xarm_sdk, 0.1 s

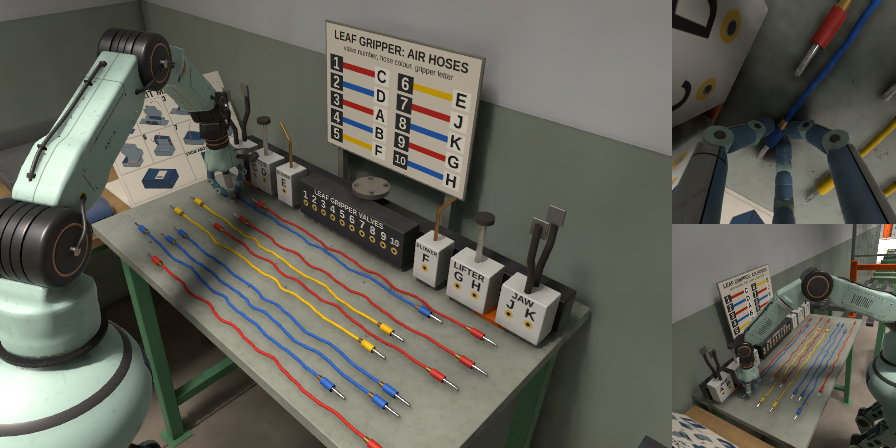R 531 333 15, 13 -1 -99, -99 -5 -13, 16, tips 0 -20 147, 9 5 146, -14 8 145. Base. Camera -171 -789 752, 59 60 -54, 71 -70 0
arm.set_servo_cartesian([530.8, 333.4, 14.9, -172.5, -0.7, -87.0])
arm.set_gripper_position(93)
arm.move_thumb(0.0, -20.2, 146.8)
arm.move_index(9.3, 5.2, 146.0)
arm.move_middle(-14.4, 8.0, 145.4)
base.move(0.0, 0.0, 0.0)

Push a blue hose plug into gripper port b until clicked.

arm.set_servo_cartesian([531.1, 333.9, 11.6, -172.5, -0.7, -87.0])
arm.set_gripper_position(0)
arm.move_thumb(0.0, -6.2, 140.8)
arm.move_index(-3.7, -1.8, 137.0)
arm.move_middle(-0.4, 0.0, 137.4)
base.move(-0.2, -0.1, 0.0)
